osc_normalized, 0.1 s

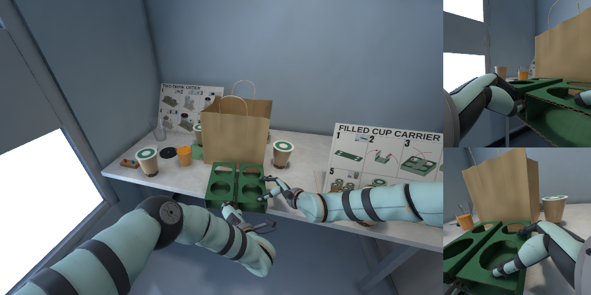R 648 -102 59, 19 80 -56, 98 -17 9, 81, tips 22 -7 104, 19 86 105, 10 91 104. L 603 4 28, 86 -2 -52, -30 -84 -46, 0, tips 17 -33 103, 18 -43 106, 4 -37 103. Base. Head 4 22. Camera 199 6 550, 82 6 -56, 7 -100 -2

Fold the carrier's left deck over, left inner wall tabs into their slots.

[0.000, 0.000, 0.000, 0.000, 0.000, 0.000, -1.00, 0.000, 0.000, 0.000, 0.000, 0.000, 0.000, 0.000, 0.000, 0.000, 0.000, -0.001, -0.008, 0.000, 0.000, 0.000, 1.00, 0.000, 0.000, 0.000, 0.000, 0.000, 0.000, 0.000, 0.000, 0.000, 0.000, 0.000, 0.000, 0.000, 0.000]
